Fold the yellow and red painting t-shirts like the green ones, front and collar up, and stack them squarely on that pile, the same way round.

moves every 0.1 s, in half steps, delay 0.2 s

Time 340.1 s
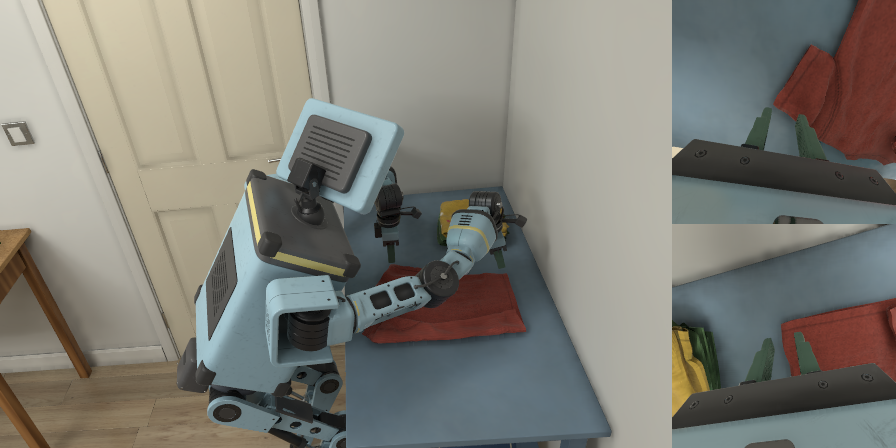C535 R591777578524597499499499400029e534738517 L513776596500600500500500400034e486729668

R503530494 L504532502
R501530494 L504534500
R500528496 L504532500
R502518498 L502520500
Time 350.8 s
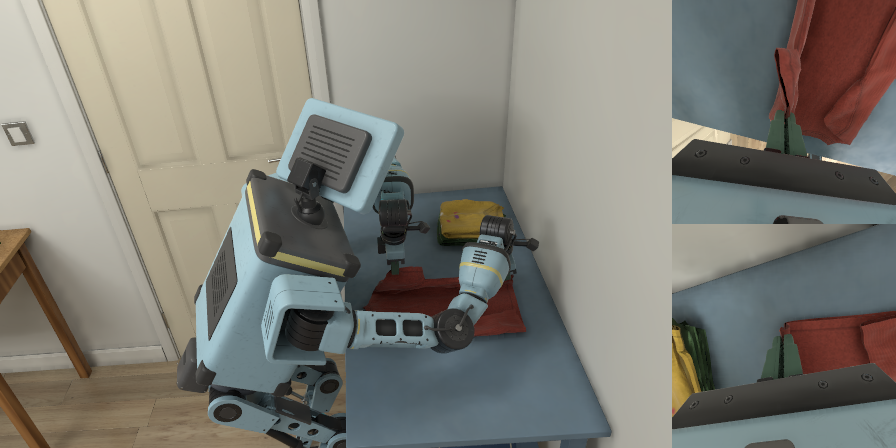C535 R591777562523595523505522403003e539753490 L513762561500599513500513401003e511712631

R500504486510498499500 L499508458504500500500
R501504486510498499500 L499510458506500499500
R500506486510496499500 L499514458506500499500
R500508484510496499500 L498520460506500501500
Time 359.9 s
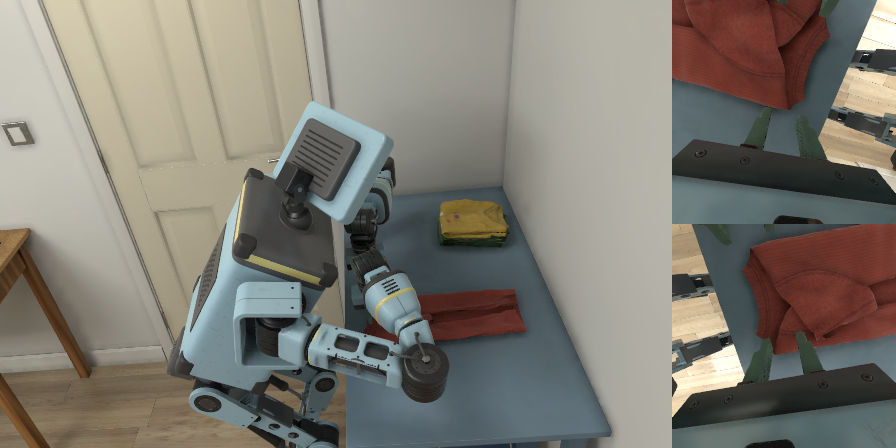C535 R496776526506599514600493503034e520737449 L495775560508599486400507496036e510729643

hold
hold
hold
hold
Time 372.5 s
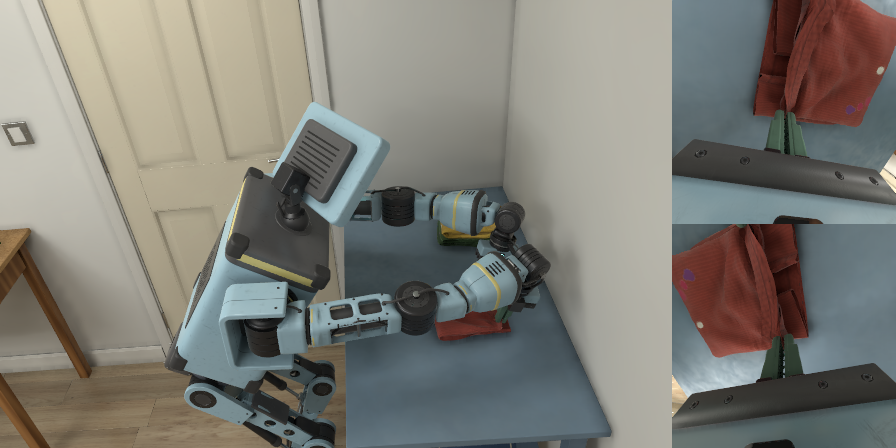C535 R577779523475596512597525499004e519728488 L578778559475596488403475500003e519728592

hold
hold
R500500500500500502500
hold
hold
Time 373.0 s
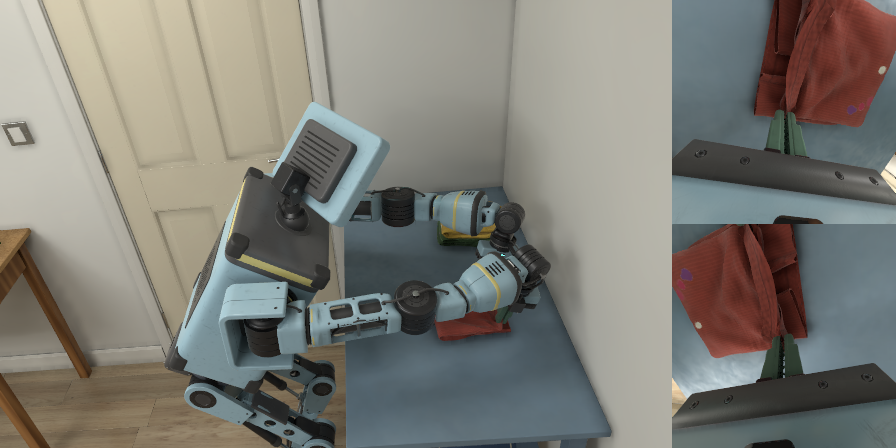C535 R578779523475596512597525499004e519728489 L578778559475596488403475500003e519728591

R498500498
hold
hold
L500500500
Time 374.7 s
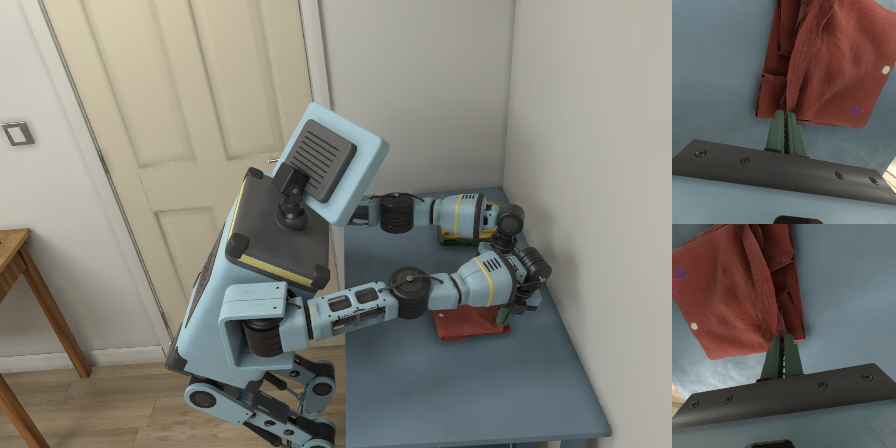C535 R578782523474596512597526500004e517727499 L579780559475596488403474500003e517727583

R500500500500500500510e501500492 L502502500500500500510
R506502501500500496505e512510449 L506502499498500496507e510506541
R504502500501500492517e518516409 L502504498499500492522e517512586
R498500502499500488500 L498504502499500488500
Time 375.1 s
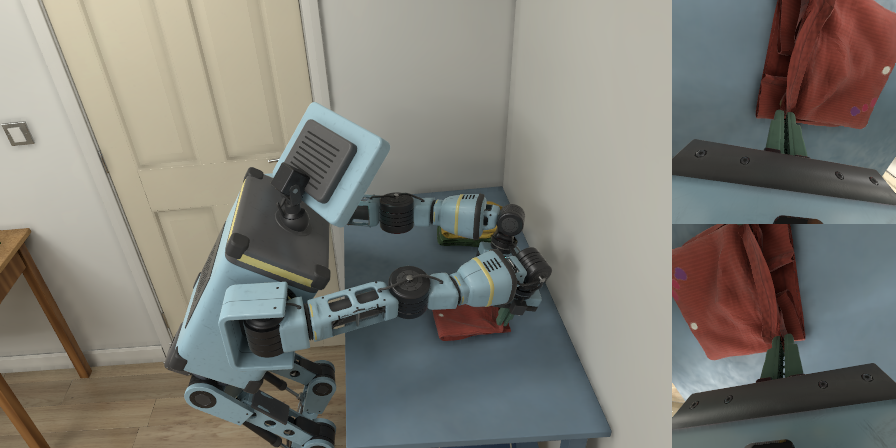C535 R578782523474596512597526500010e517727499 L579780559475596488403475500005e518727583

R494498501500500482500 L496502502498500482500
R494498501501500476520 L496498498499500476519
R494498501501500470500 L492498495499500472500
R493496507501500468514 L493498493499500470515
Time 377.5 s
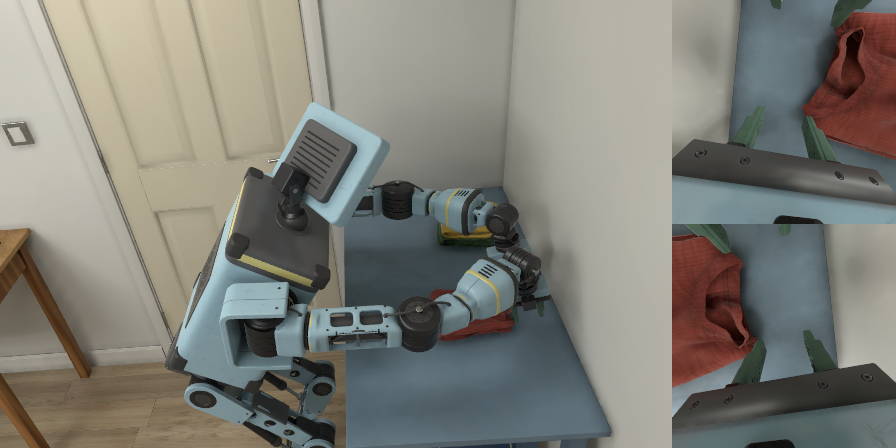C535 R596779524519597515598481499053e520730476 L597779557519597485402520500053e520730604

R496476483 L494476515
R497484490 L499484510
R499492494 L500492504
hold
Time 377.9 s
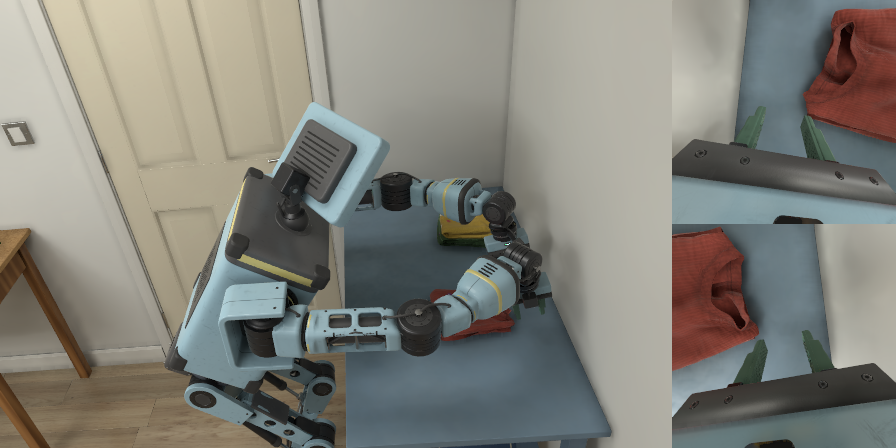C535 R595773520520597515598480500050e520727471 L596772561520597484402521500050e520726610

hold
R500500502
hold
hold
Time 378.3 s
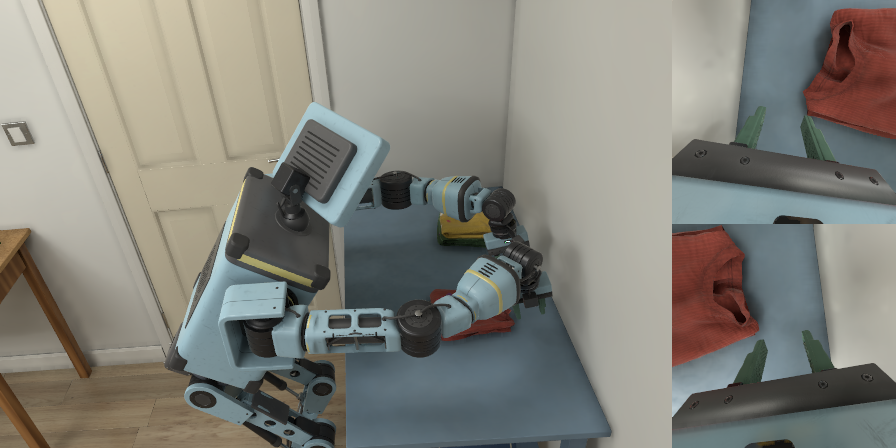C535 R595772519520597515598480499050e520727470 L596771562520597484402520500050e520726611

hold
R496500498502506500500 L496500502500494500500
R492498495504512502500 L494498503498486502500
R491496491506520505500 L489496507495478506500
R487494491507528507497 L485496508493474507497
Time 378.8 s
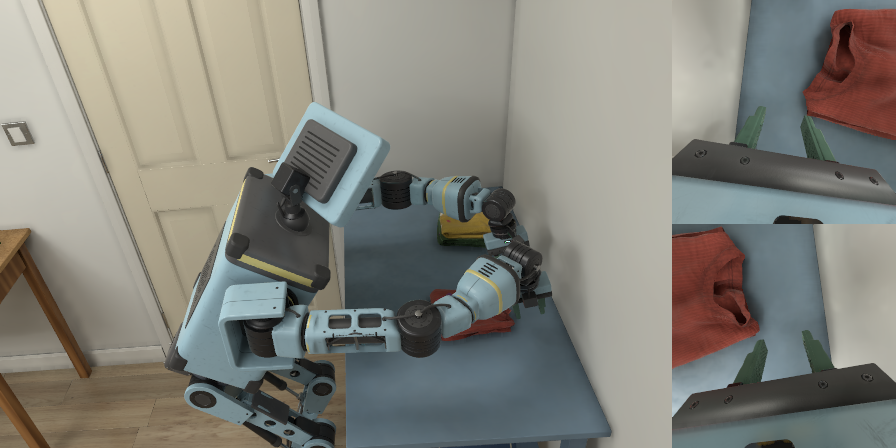C535 R595772519520597515598480496050e520727468 L596771562520597484402520497050e520726612

R483496490507532507500 L483496508493470507500
R483496490507532507500 L483496508493466507500
R483496490507534509500 L483496506493466507500
R483496492507534509500 L483498506493466507500e496496522
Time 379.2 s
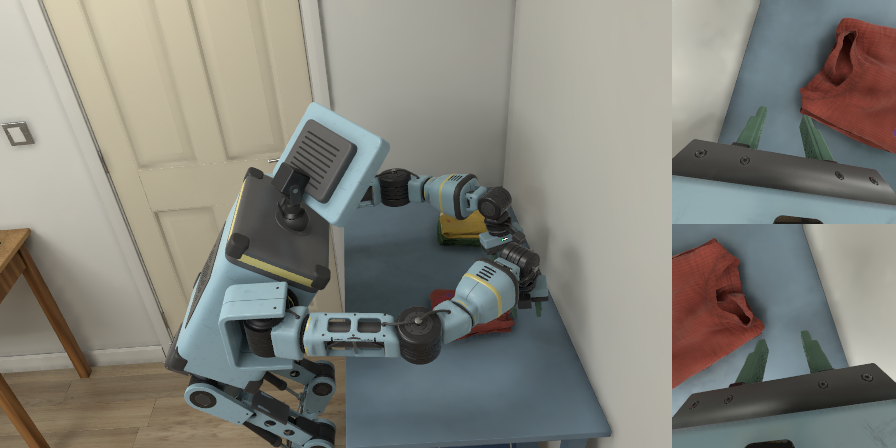C535 R592771518520597516596484478047e519727465 L593770563519597484404516478047e519726616

R483498494507534507500 L483498504493466507500
R482498496507534507497 L483496504493466507497
R482498496509532507500e496500479 L482498502493468509500
R484498498509532507500e496496481 L482500502493468509500
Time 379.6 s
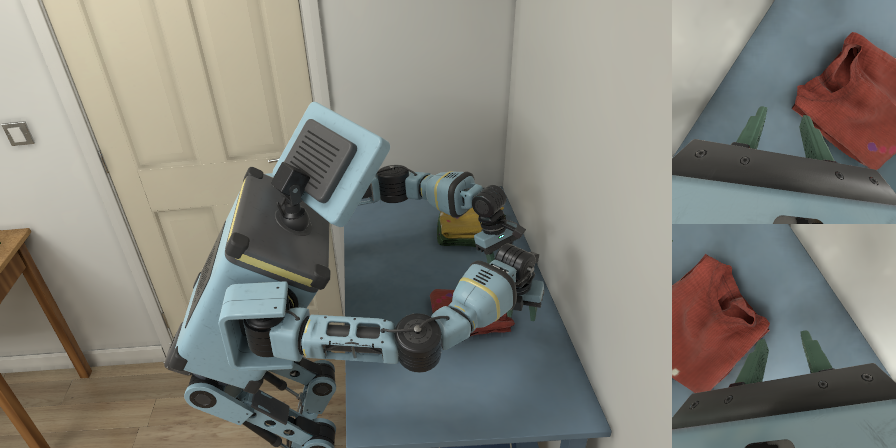C535 R588770516519597516588491453047e518728460 L589770565519597484412509453047e519726621

R484498498507534509500 L482500502493466507500
R482500500507534509500 L482500500493466507496
R482502500509532509500 L484500500491468509500
R484502500509532509500 L482500498491468509500
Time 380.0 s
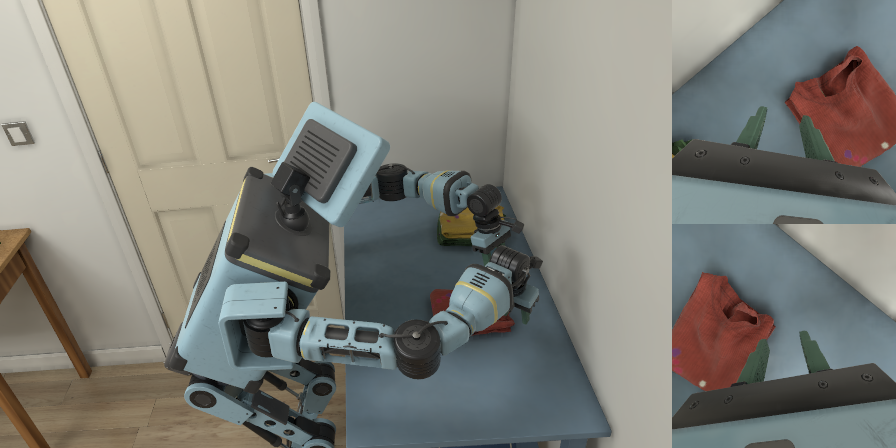C535 R585770515517597517573499431044e517728456 L585769565518597483427501432047e518727624

R484500502507534509500 L482502496493466509500
R483502504507534509497 L482502496493466509500e497498512
R483502504509532509500 L482502496491468509500
R483504506509532509500 L482502496491468509497
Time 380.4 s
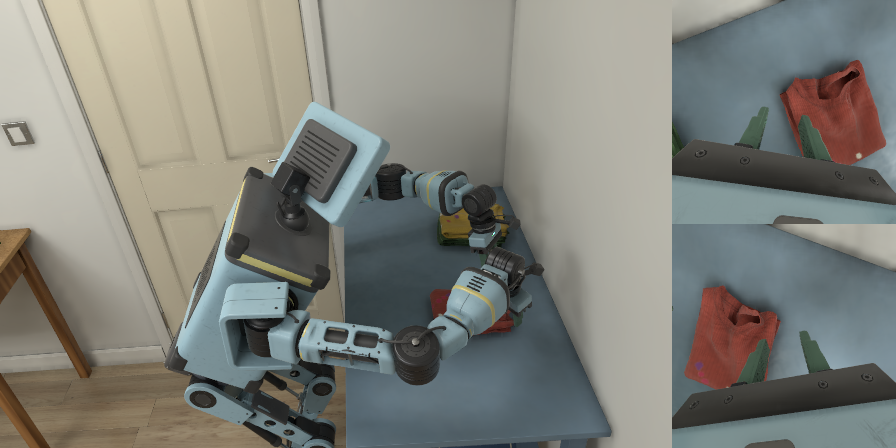C535 R580770516516597519550509414044e516730453 L581770564516597481450491414043e517728628

R483504506509534509500 L483504492493466509500
R483504508509532509500e497502492 L483504492493466509500
R485504508507530509500e497502494 L485504492493470509500
R487504509507528509500e498504496 L485504494493472507500
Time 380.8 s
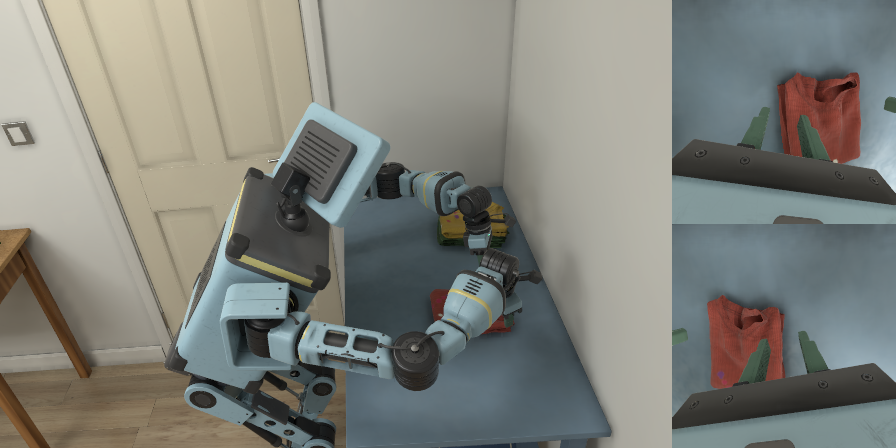C535 R577771517515597521528517406041e516731451 L577770563515597479471484406040e516729629

R489506507505524507500 L487506495493478505500
R493502505504516504500 L492504495495484506500
R496502502502508502500 L496502498
L498500498500498500500
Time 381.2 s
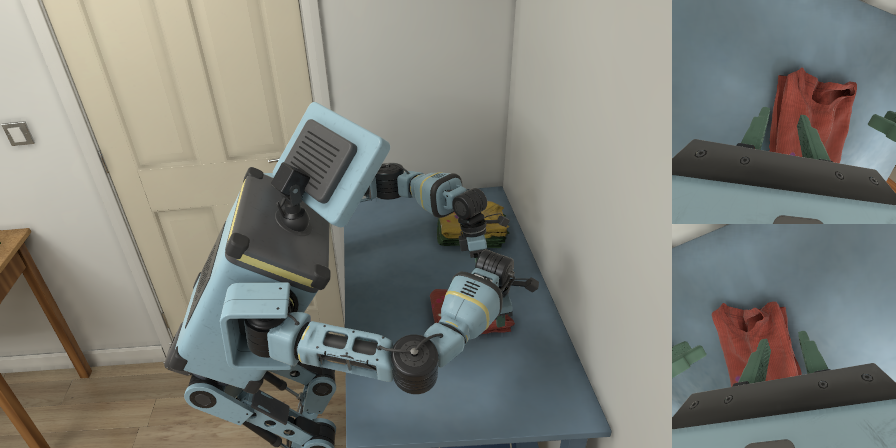C535 R574772518514596523507522403041e515732450 L574771562514596477492478403040e516730631

R500500500
L500500500500500500500
L502500500
R504502502 L502502498
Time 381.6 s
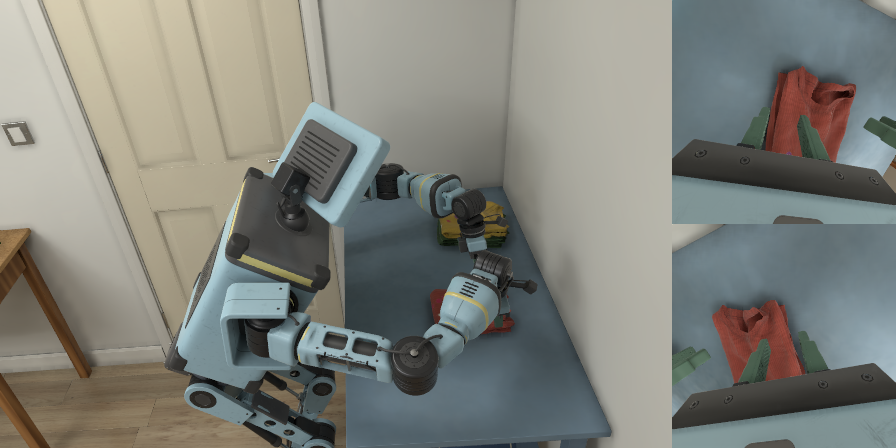C535 R573772519514596523503523403041e515732450 L573771562514596477496477403040e516730631

R505506507 L505504494502500500503
R507510511498500500500 L507508491
R507510511496500500500 L509512489502500500500
R509512513 L509514489502500500500
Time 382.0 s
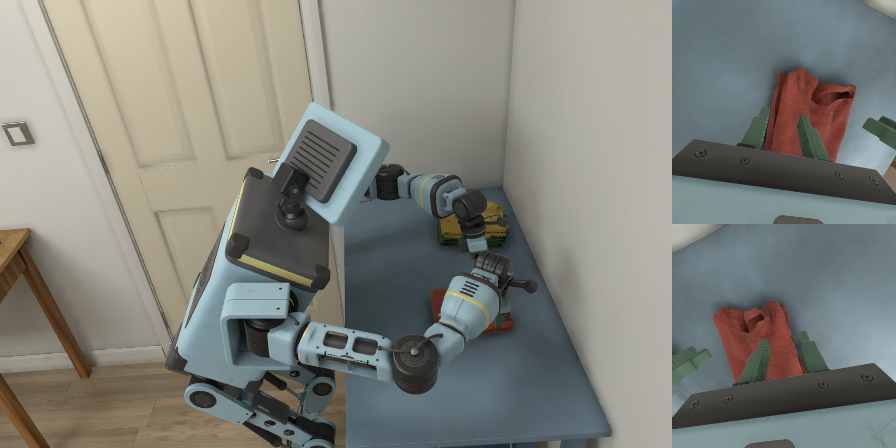C535 R574772519514596523503523403041e515733451 L574772561514596477497478403042e516730630

R509514513498500500500 L509514489504500500504
R507516511496502500500 L507516491
R507516509496502500500 L507516493502500498500
R507516507496500500500 L507516493502500498500
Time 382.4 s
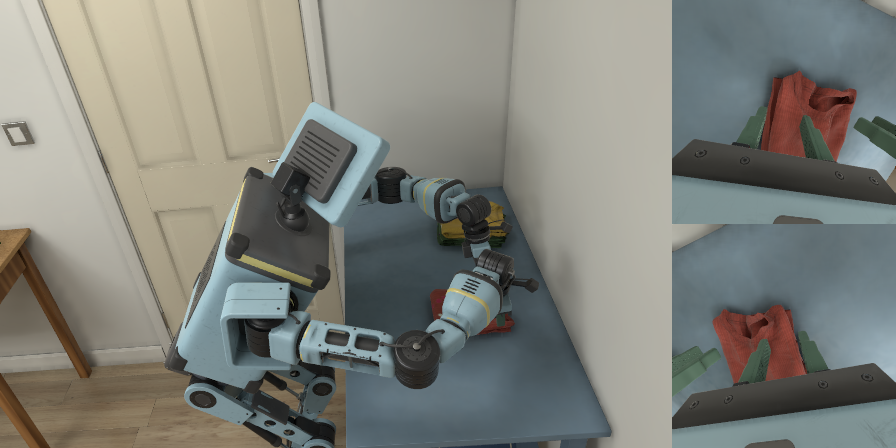C535 R576775522514597521503521402041e516733455 L576775559513597479497479402047e517731626

R505516507 L505516494504498500503
R504518504498500500500 L504518496
R502520500 L502518498502500500500
R502522500 L502520500
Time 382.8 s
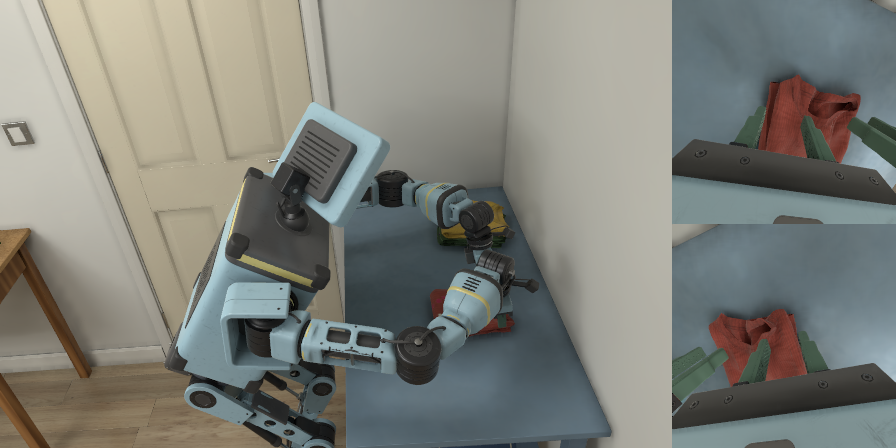C535 R577779524514597519503518402041e517734458 L577778557514597481497482402050e518732623

R502522500 L502522500
R502520500 L502520500
R502518498500500500497 L502518500500500500495
R500514496502500500500 L500512502496500500500
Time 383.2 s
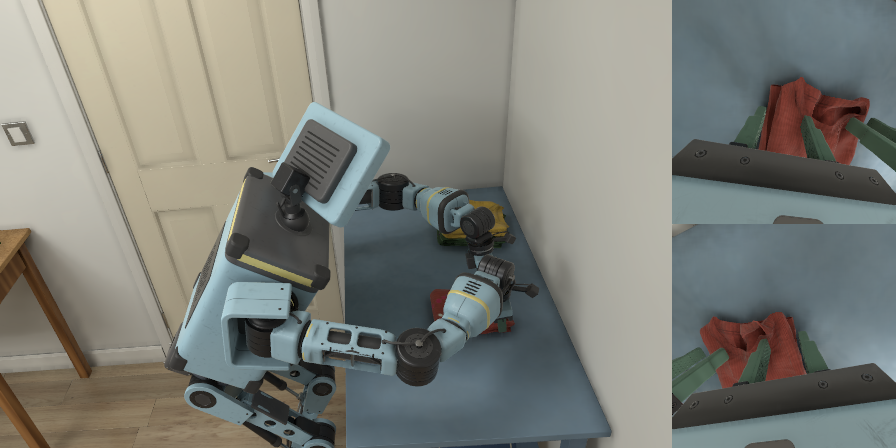C535 R578783524514597518502518402041e517737459 L578783557513598482497483402050e518735622

R501508494506500501497 L499508506492500499493
R501502492508498501500 L501502510492502499500
R499502490508498501500 L501502510494502499500e496498518
R499502492 L501500508
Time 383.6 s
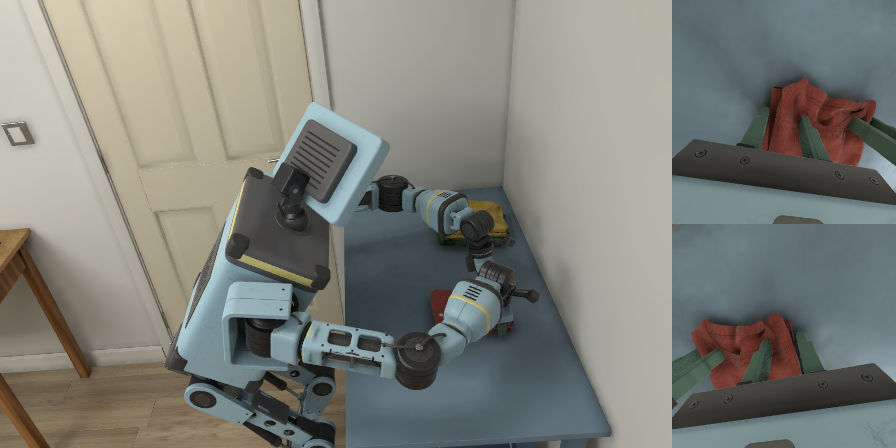C535 R578786523514597520502520402035e517739458 L578786558514597480497480402041e517737624

R500500496 L500500502
hold
L500500500
hold
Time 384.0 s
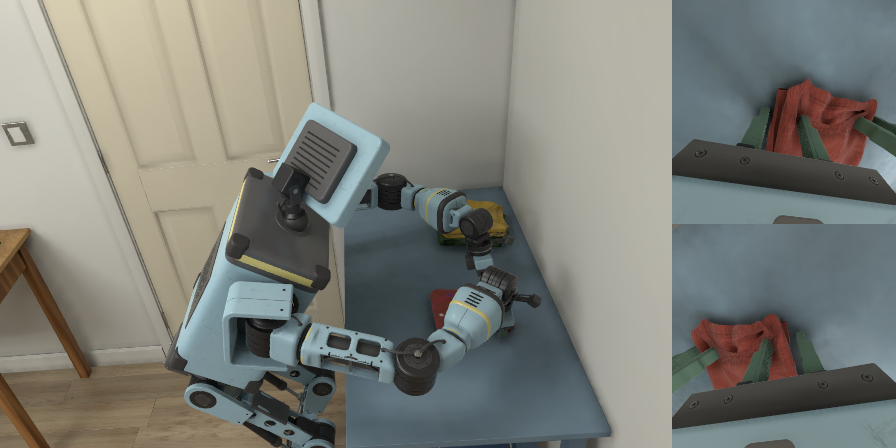C535 R578786522513596524503523403035e516740455 L578786559514596477496477403041e517737626

R500502502 L500502500
R502506502 L500504498
R502508500 L500506498
R500506500 L502508498
R502506502 L502508496
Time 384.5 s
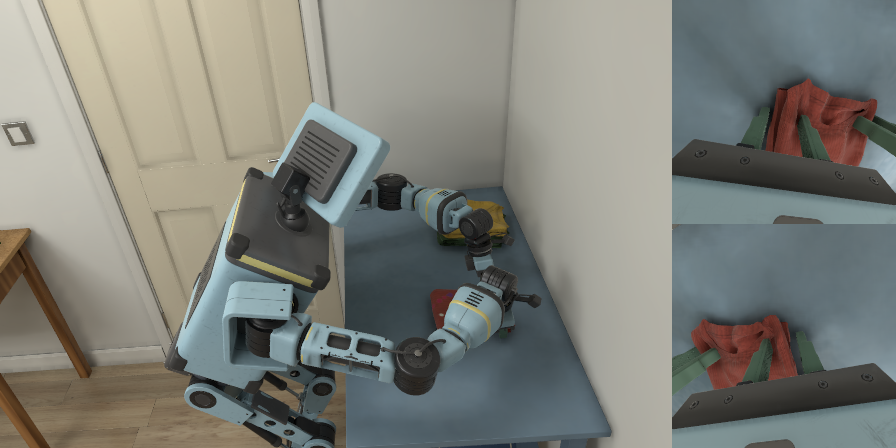C535 R578787522513596524503523403035e516740456 L578786559514596477496477403041e517737626

R502508504500500500494 L501508494498500502494
R501506506
R501506506500500500494 L501506492500500500492
R501506506
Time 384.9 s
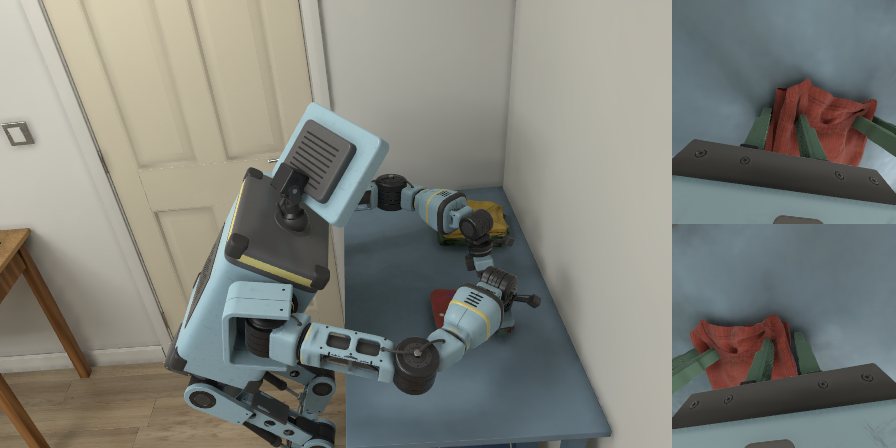C535 R578787522514596523503523403029e516740456 L578786558513596477496477403035e517737625

R502504504500500500490 L501504492498500500490
R501504506500500500490 L503504494498500500490
R502506502500500500495 L502504496500500500492
R500506504 L500506496
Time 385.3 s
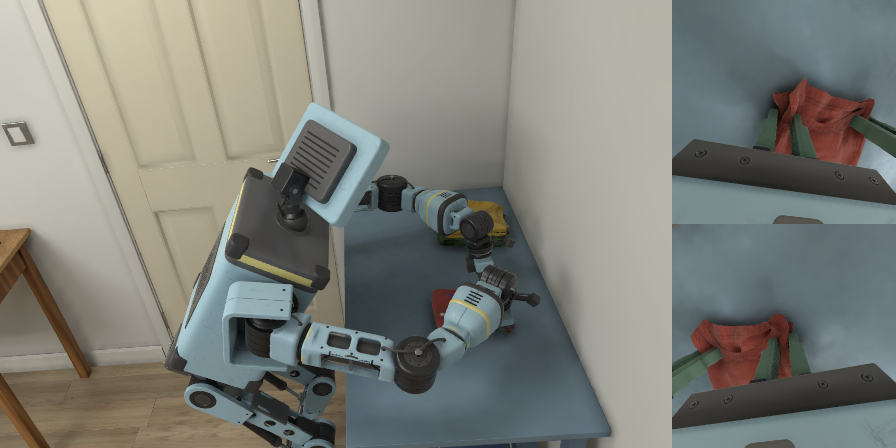C535 R578787524514596523503523403015e516740457 L578786557513596476496476403018e517737625

R500506504500500502495 L500506496502500500496
L500506496
R502508502 L502508496
hold
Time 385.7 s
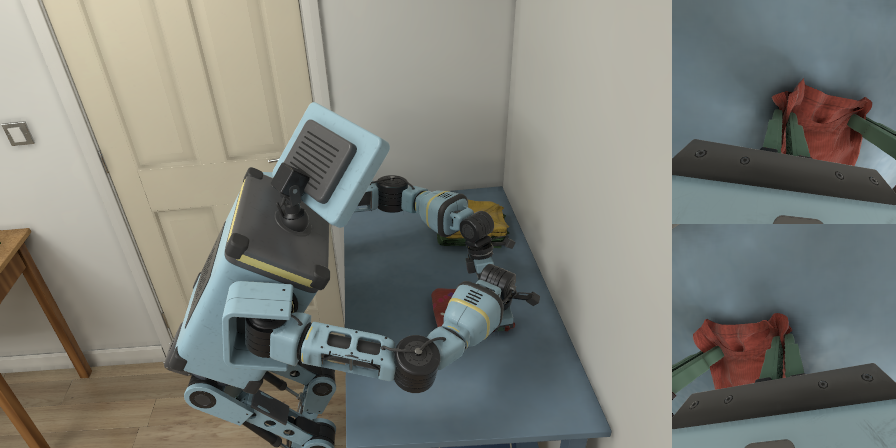C535 R578787525514596524503524403006e516740457 L578786556514596476496477403007e517737624

R500506502 L500506498
R500506500500500500490
hold
hold
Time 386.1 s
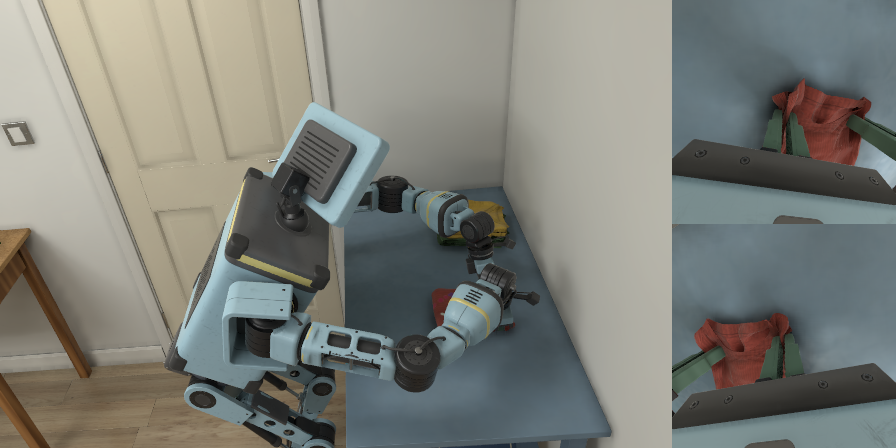C535 R578787525514596524503524403004e516740458 L578786555514596477496477403007e517737623

R502508500
hold
L500508500
hold
hold
R500506500
hold
hold
R500508500
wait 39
R500504500
R500500498504500500500
R500496498508500501500
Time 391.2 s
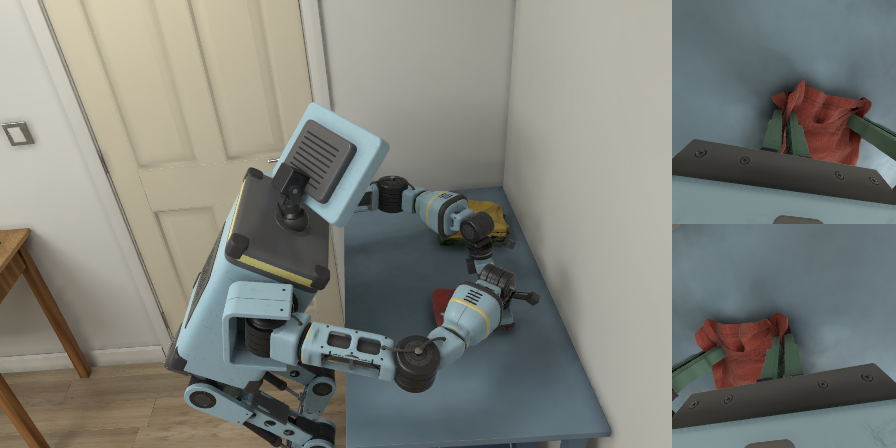C535 R578787525514596524503524403004e516740457 L578786555514596476496477403007e517737623

R500490496510500501500
R500488496510498501500
R502486496512498501500
R503488494516498500500
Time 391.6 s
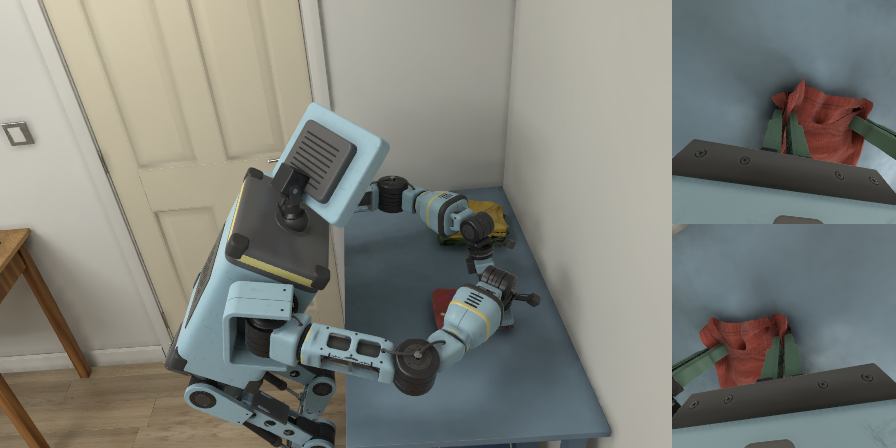C535 R578786524514595528503528404004e516741455 L578786555514596476496477403007e517737623

R501488494520498500500
R501490492522498500500
R501492492522496498500
R501496494518498500500
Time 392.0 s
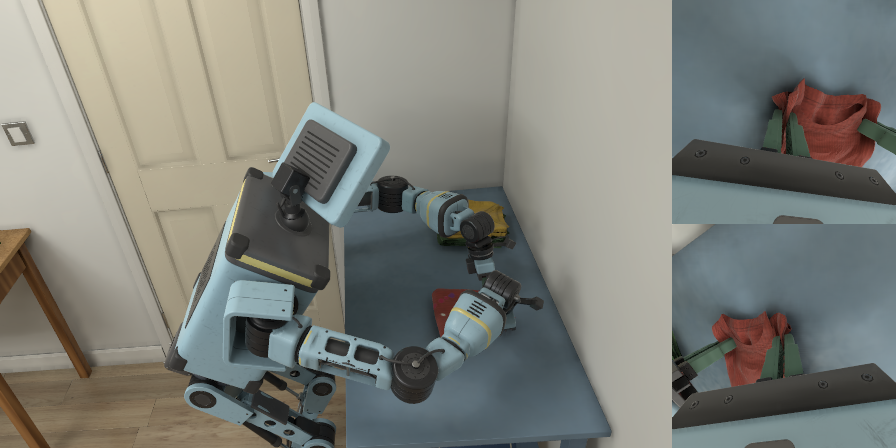C535 R578783523513591540505539408004e514743451 L578786555514596476496477403007e517737623

R500496496512498501500
R500498496506498501500
hold
hold
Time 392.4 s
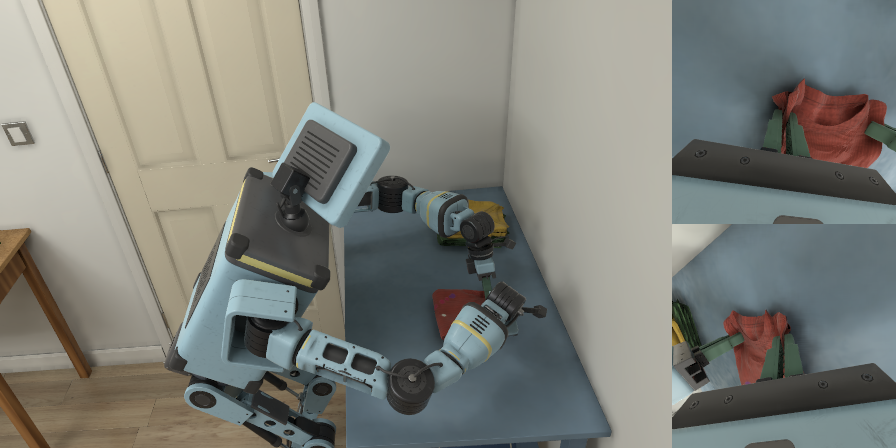C535 R578781522512585552506551414004e512746447 L578786555514596476496477403007e517737623

R502500500
hold
hold
hold
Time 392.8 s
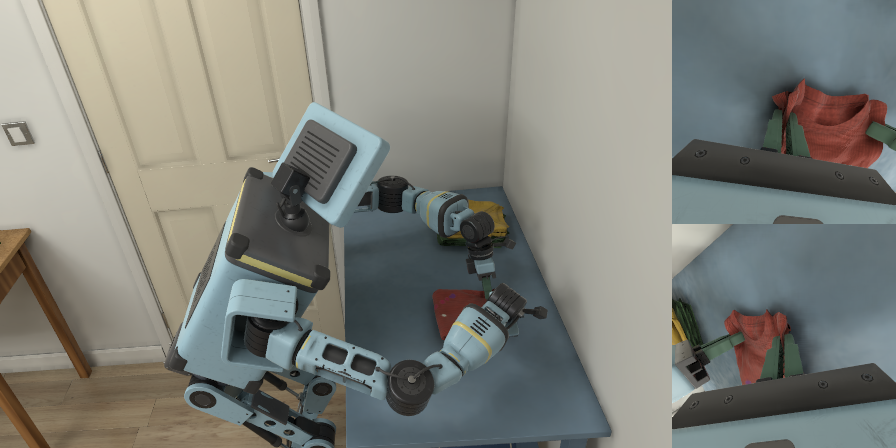C535 R578781522512584552507552415004e511746447 L578786555514596476496477403007e517737623

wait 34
R500500500496502500500
R500500504492502499500
R501500508486502500500
R501500508480502500500
R501500510478502500500
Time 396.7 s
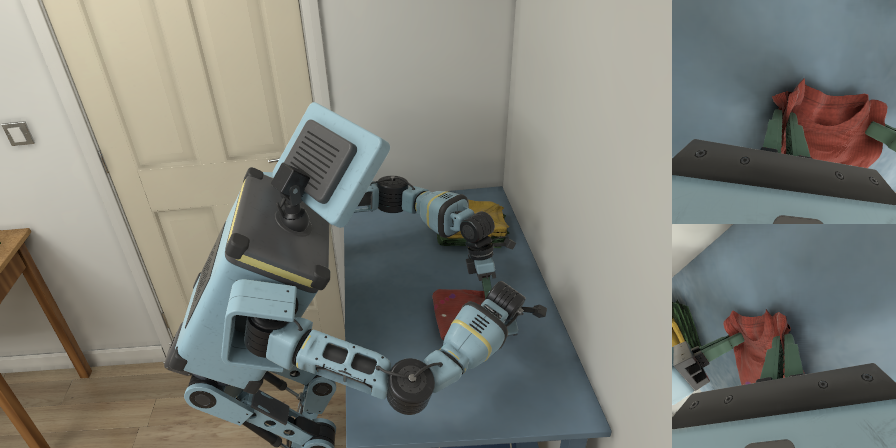C535 R578781523513586550506549413004e512746447 L578786555514596476496477403007e517737623

R499502510478502500500
R501504512478502500500
R501506512480504500500e513476532
R500510514482504500500
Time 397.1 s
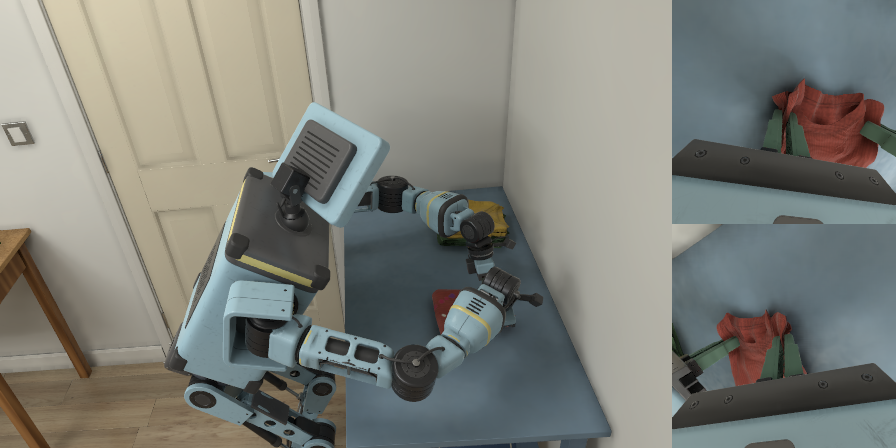C535 R578782525514593535505535406004e515741453 L578786555514596476496477403007e517737623

R501512512484502500500
R501514506488502501500
R500514502494500501500
R500514500496500502500
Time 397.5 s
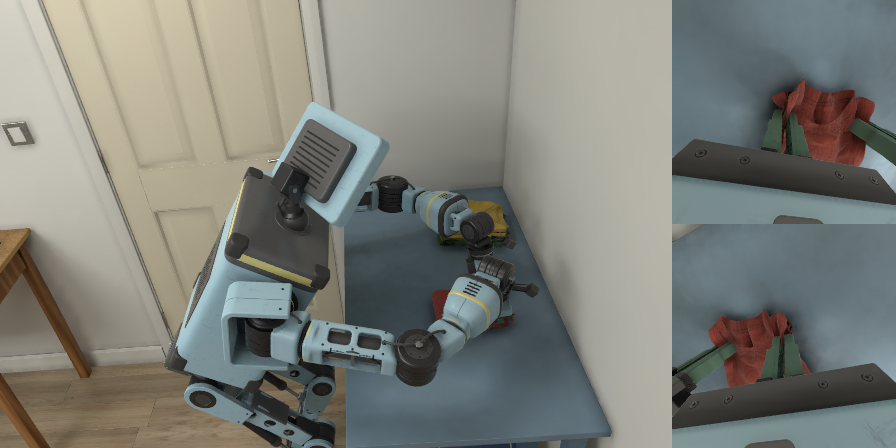C535 R578784527514597521503521402004e517738460 L578786555514596476496477403007e517737623

R500510500
hold
R500504500
hold
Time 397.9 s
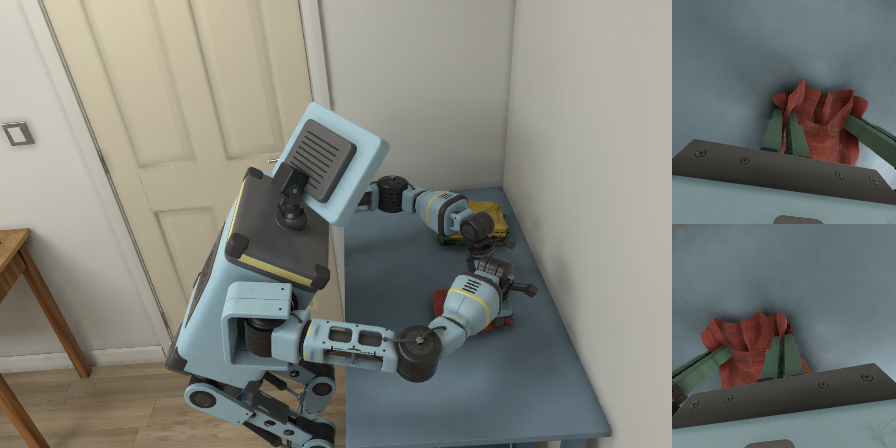C535 R578786528514597518502518402004e518738462 L578786555514596476496477403007e517737623

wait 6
R502502498
R501502494
R501504490
R501504486
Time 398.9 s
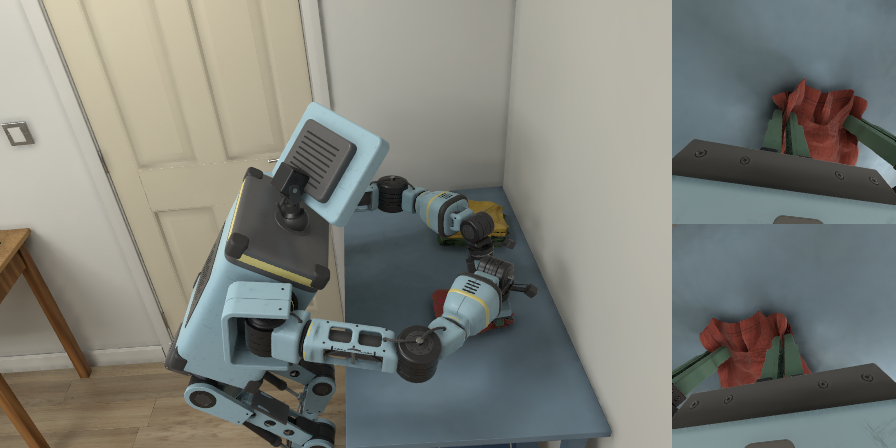C535 R578786527514597518502518402004e518738462 L578786555514596476496477403007e517737623

R501502486
R501504486
R501504488498500500500
R501504488
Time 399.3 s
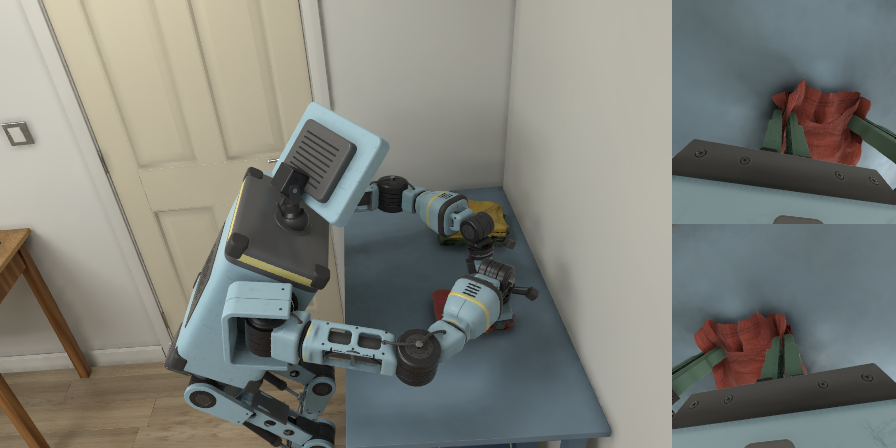C535 R578786524514597518502518402004e517739460 L578786555514596476496477403007e517737623

R501502490
hold
hold
hold
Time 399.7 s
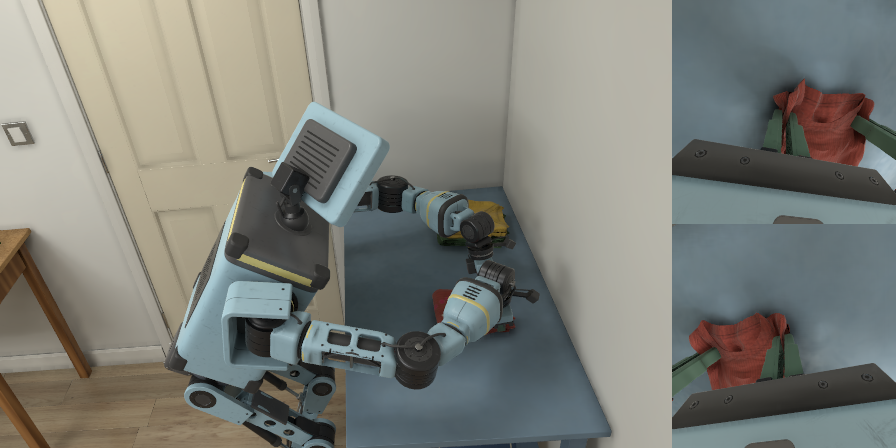C535 R578786523514597518502517402004e517739458 L578786555514596476496477403007e517737623

hold
R501502494500500500510
R501500492500502500519
R501496490
R501490492500500500514
R501484494
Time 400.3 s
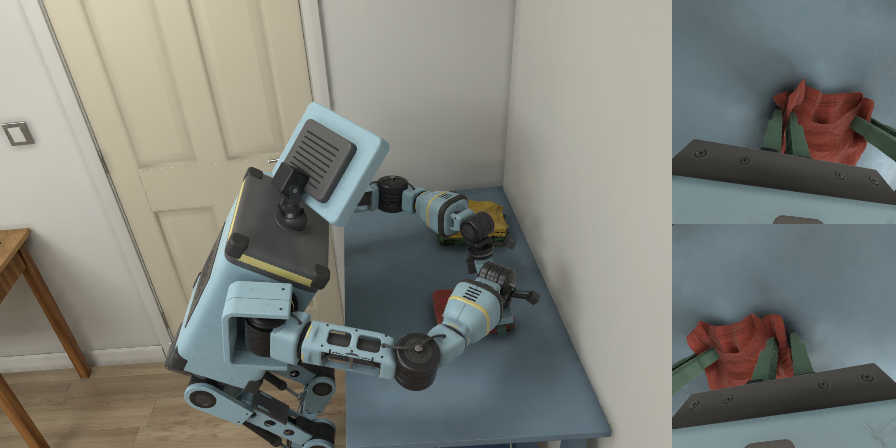C535 R578786522514597518502517402023e516739457 L578786555514596476496477403007e517737623

R502480500502500500509
R501482506504498500500
R501490510504498500500
R501498508504500500500
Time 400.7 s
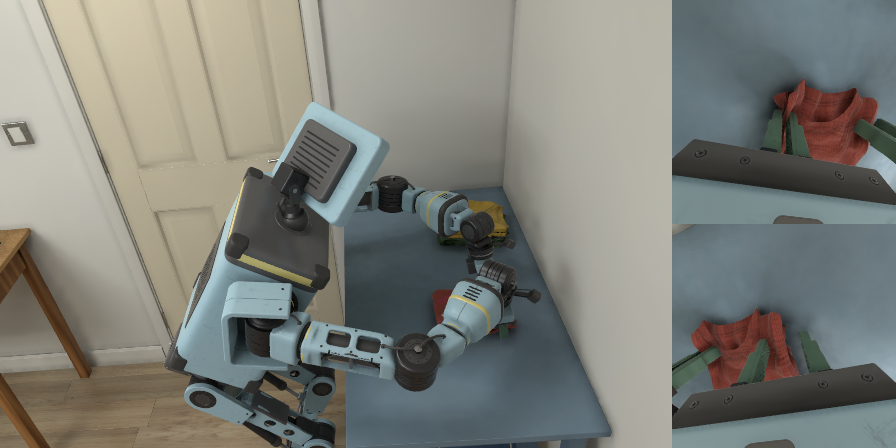C535 R578783520514597518501518402046e516737456 L578786555514596476496477403007e517737623

R502506504
R500514500
R500518500
R500518500
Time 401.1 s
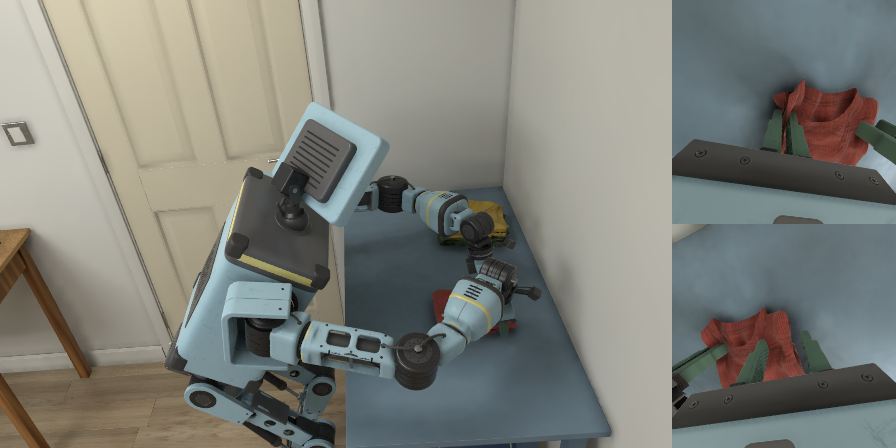C535 R578782522514597521502521402046e516738457 L578786555514596476496477403007e517737623

R500516500
R500510500
hold
R502502500
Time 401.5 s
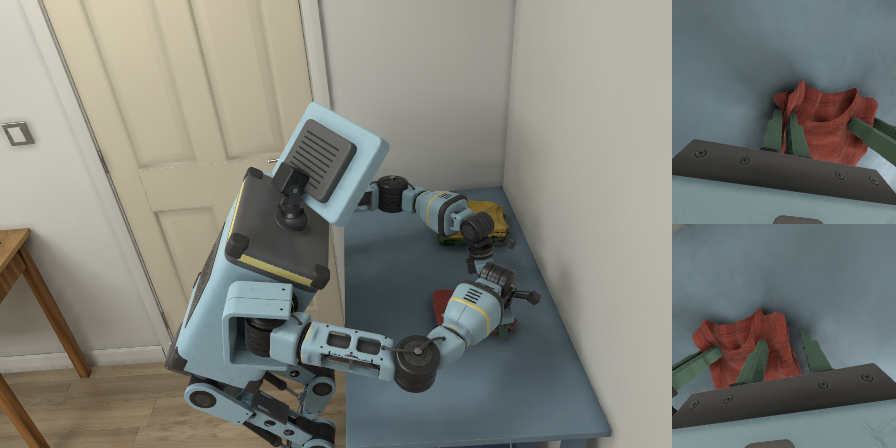C535 R578786522514597521502521402046e516739457 L578786555514596476496477403007e517737623

hold
hold
R502506500496500500500
R502512500492500499500
R502514500492500501500
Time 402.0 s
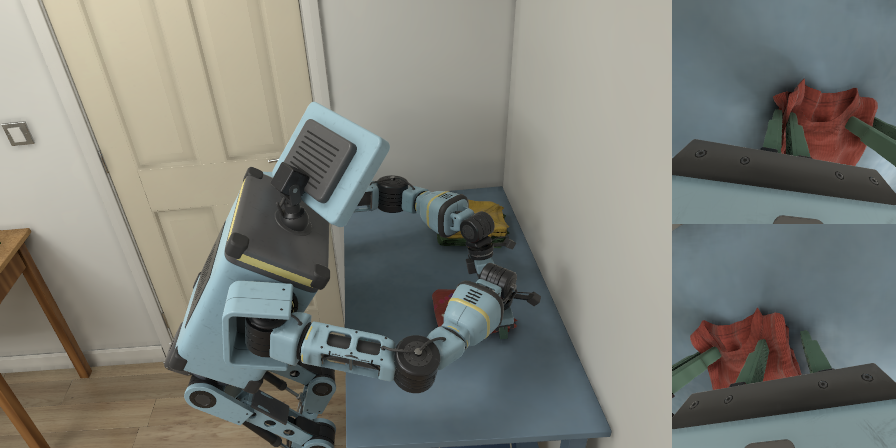C535 R578786522514597520502520402046e516740457 L578786555514596476496477403007e517737623

R502512500
R502510502500500500500
R502508504504500500495
R501506506506500501500
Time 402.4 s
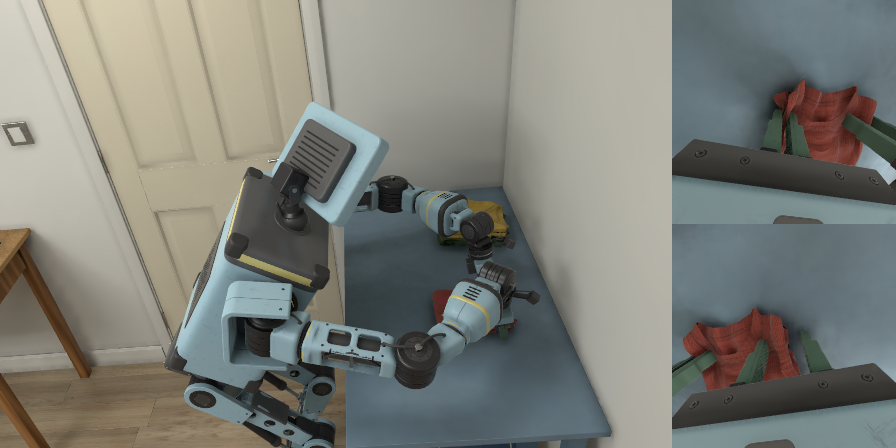C535 R578787522514598516502516401046e517739459 L578786555514596476496477403007e517737623

R501506508506500501494
R501508508506498499500
R499506506506498499496
R501506506506500501500
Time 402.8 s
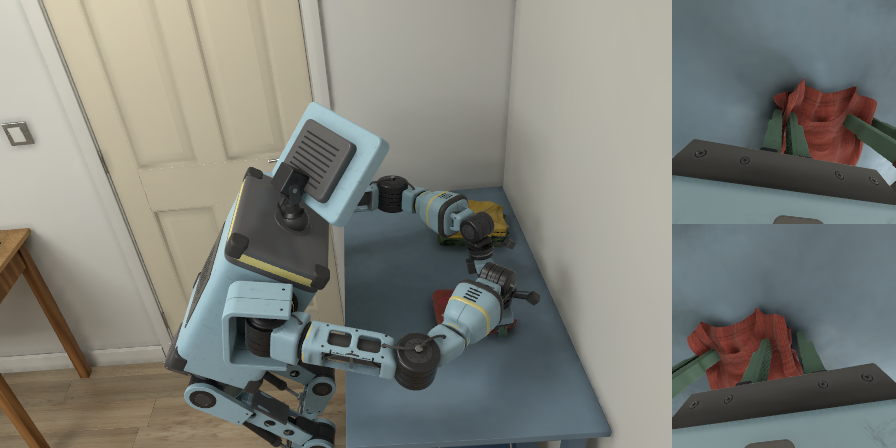C535 R578787523514597519502519402036e517740459 L578786555514596476496477403007e517737623

R501506506506500501496
R501506508508498501500
R501506508508498501492
R501506508508498499500
